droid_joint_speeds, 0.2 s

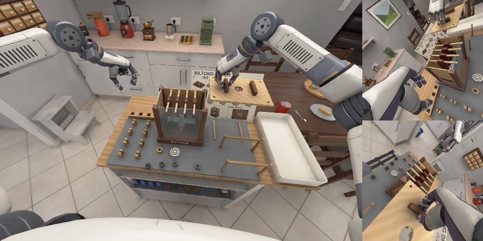R joints 89 31 -73 72 99 -82 -52, 635 -129 353, 16 -18 -97, 0 98 -19, 10, tips 16 33 124, 23 58 125, 6 58 124, -9 35 65, -21 40 54. L joints 111 64 -104 100 104 -57 -6, 569 276 368, 0 0 -100, -77 64 0, 39, tips 15 -20 124, 23 -73 126, 6 -73 125, -10 -40 66, -22 -39 59. Torso joints 864. Base. Head 6 50. Camera 127 7 691, 64 7 -76, 11 -99 0

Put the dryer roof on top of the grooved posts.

[0.04, -0.41, 0.00, -0.01, -0.14, 0.06, 0.39, 1.00, 0.000, 0.000, 0.000, 0.000, 0.000, 0.000, 0.000, 0.000, 0.000, 0.000, 0.000, 0.000, 0.000, 0.000, 0.000, 0.00, -0.01, 0.00, 0.00, -0.01, 0.00, 0.01, 0.60, 0.000, 0.000, 0.000, 0.000, 0.000, 0.000, 0.000, 0.000, 0.000, 0.000, 0.000, 0.000, 0.000, 0.000, 0.000, -0.001, 0.000, 0.000, 0.00, 0.00, 0.00]
